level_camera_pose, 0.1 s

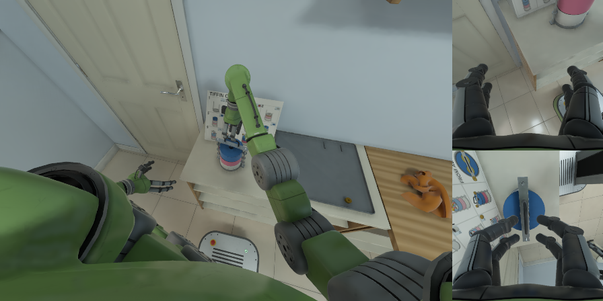R 29 525 447, -3 100 -8, -40 -9 -91, 29, tips 19 -23 147, 18 23 147, -18 22 146, -18 -23 146. L -302 643 298, 39 68 62, 77 12 -62, 126, tips 18 74 147, 18 -74 147, -18 -74 147, -18 74 147. Base. Camera 776, 0 83 56, 100 0 0
R507631362497600492460491409029t500500500i500500500m500500500r500500500 L424661325539568562577512438126t500500500i500500500m500500500r500500500 B500500500

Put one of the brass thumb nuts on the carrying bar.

R510631364497600492459491409035t500496500i500504500m500504500r500496500 L424661324
